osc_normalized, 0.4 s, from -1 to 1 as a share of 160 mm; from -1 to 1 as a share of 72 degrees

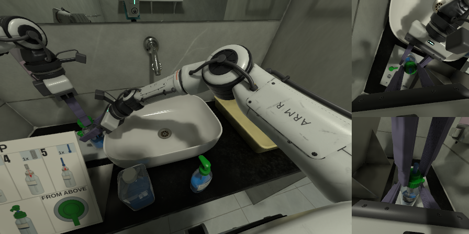R 548 242 94, 11 84 -54, 99 -13 0, 59. L 546 225 165, 0 0 -100, -84 -54 0, 44. Base. Camera 151 -22 460, 72 -19 -67, -26 -97 0

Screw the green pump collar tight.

[0.000, 0.000, 0.000, 0.000, 0.000, 0.000, 0.24, 0.002, 0.004, -0.019, 0.000, 0.000, 0.000, 0.46, 0.000, 0.000, 0.000]
